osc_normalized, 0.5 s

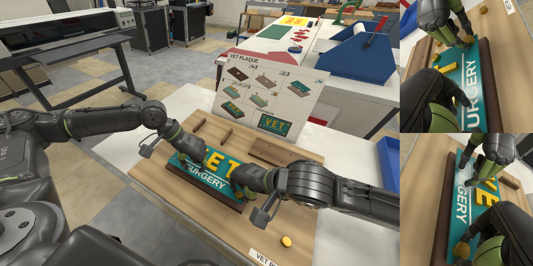R 338 15 72, 1 1 -100, 48 87 1, 10, tips 14 28 124, 17 62 126, 6 44 69, -10 42 62, -21 41 56. L 365 174 72, 1 0 -100, -19 98 0, 19, tips 15 -23 124, 15 -71 125, 6 -43 74, -10 -40 66, -21 -39 59. Base. Camera 94 33 530, 65 29 -70, 40 -92 0

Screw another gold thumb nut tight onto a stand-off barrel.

[0.000, 0.000, 0.000, 0.000, 0.000, 0.000, 0.68, -0.066, -0.082, 0.015, 0.035, 0.084, 0.020, 0.000, 0.000, 0.000, 0.000, 0.000, 0.000, 0.000, 0.000, 0.000, 0.000, 0.000, 0.000, 0.000, 0.000, 0.000, 0.61, 0.000, 0.000, 0.000, 0.000, 0.000, 0.000, 0.000, 0.000, 0.000, 0.000, 0.000, 0.000, 0.000, 0.000, 0.000, 0.000, 0.000, 0.000]
